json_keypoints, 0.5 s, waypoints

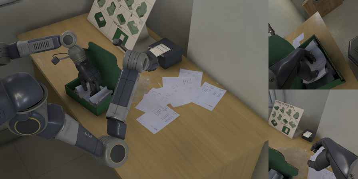R 609 -141 170, 13 42 -90, 99 0 14, 34, tips 15 22 124, 23 71 126, 6 72 125, -10 40 66, -22 39 60. L 486 38 18, 0 1 -100, -3 100 1, 30, tips 15 -24 124, 24 -69 125, 6 -69 125, -10 -40 66, -21 -39 60. Base. Camera -221 -884 1060, 54 51 -67, 68 -73 0
{"right": {"points": [593.5, -191.7, 277.4, 582.1, -141.3, 165.8, 635.4, -141.3, 173.4], "thumb": [14.9, 22.4, 124.4], "index": [23.4, 71.1, 125.7], "middle": [6.1, 71.6, 125.5], "ring": [-9.8, 40.3, 66.2], "little": [-21.5, 39.1, 60.0]}, "left": {"points": [486.4, 36.7, 138.3, 485.7, 62.8, 18.6, 487.3, 13.1, 18.1], "thumb": [14.6, -24.2, 124.1], "index": [23.5, -69.0, 125.4], "middle": [6.2, -68.9, 125.1], "ring": [-9.8, -40.3, 66.5], "little": [-21.4, -39.3, 60.0]}, "base": [0.0, 0.0, 0.000]}

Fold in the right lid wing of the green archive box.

{"right": {"points": [557.4, -158.6, 263.6, 549.9, -107.8, 151.9, 602.8, -107.8, 161.2], "thumb": [14.7, 22.5, 124.5], "index": [23.4, 71.5, 126.0], "middle": [6.0, 71.7, 125.5], "little": [-21.4, 39.1, 60.1]}, "left": {"points": [486.7, 37.3, 131.6, 485.6, 65.7, 12.2, 487.4, 14.0, 11.1], "thumb": [16.5, -24.2, 125.1], "index": [23.1, -69.3, 126.0], "middle": [6.2, -70.8, 126.0], "ring": [-9.9, -40.3, 66.6], "little": [-21.2, -39.4, 60.1]}}
